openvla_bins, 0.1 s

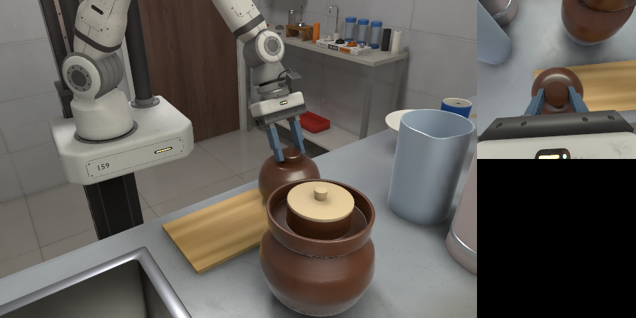R 111 -15 846, 26 96 11, -85 28 -45, 47. Camera 1336, -4 -87 -49

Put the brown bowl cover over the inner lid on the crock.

128 114 115 128 128 128 81
